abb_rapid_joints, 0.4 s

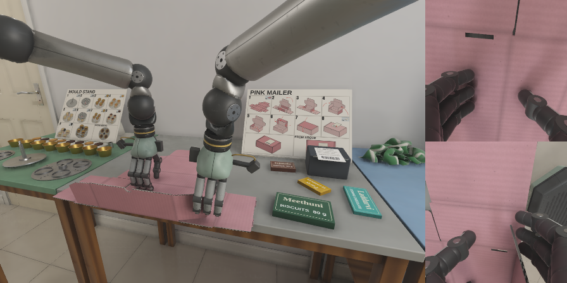R joints 78 51 -103 109 -59 -14 -47, 473 -208 830, 10 17 -98, -98 -18 -13, 50, tips 0 -35 145, 23 32 146, 0 32 147, -23 35 147. L joints 77 7 -102 64 -72 -5 -29, 561 28 801, -1 0 -100, 100 7 -1, 54, tips 0 37 145, 23 -35 147, 0 -35 147, -23 -35 147. Torso joints 773. Base. Camera 55 -365 1121, 90 32 -31, 33 -94 -2
T_ROB_R: MoveAbsJ [77.8,50.9,-103.2,109.3,-59.5,-14.0,-46.8], vmax, fine, tool0;
T_ROB_R: g_MoveTo 49.9;
T_ROB_R: Set_thumb [0.0,-35.1,145.2];
T_ROB_R: Set_index [23.0,32.0,146.4];
T_ROB_R: Set_middle [0.0,32.5,146.9];
T_ROB_R: Set_ring [-23.0,35.4,147.1];
T_ROB_L: MoveAbsJ [76.8,6.9,-102.3,64.1,-72.0,-5.4,-28.6], vmax, fine, tool0;
T_ROB_L: g_MoveTo 54.5;
T_ROB_L: Set_thumb [0.0,37.2,144.9];
T_ROB_L: Set_index [23.0,-35.1,146.8];
T_ROB_L: Set_middle [0.0,-35.0,146.8];
T_ROB_L: Set_ring [-23.0,-34.8,146.8];
Set_torso [773.0];
Set_base [0.0,0.0,0.0];

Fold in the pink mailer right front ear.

T_ROB_R: MoveAbsJ [79.4,40.1,-103.5,96.7,-60.4,-4.2,-66.5], vmax, fine, tool0;
T_ROB_R: g_MoveTo 49.4;
T_ROB_R: Set_thumb [0.0,-34.7,145.1];
T_ROB_R: Set_index [23.0,32.0,146.6];
T_ROB_R: Set_middle [0.0,32.0,147.1];
T_ROB_R: Set_ring [-23.0,32.4,146.1];
T_ROB_L: MoveAbsJ [76.0,6.9,-102.8,64.0,-71.0,-6.0,-28.7], vmax, fine, tool0;
T_ROB_L: g_MoveTo 60.7;
T_ROB_L: Set_thumb [0.0,40.6,145.0];
T_ROB_L: Set_index [23.0,-37.3,147.6];
T_ROB_L: Set_middle [0.0,-37.2,147.6];
T_ROB_L: Set_ring [-23.0,-38.8,146.8];
Set_base [-0.2,0.0,0.0];
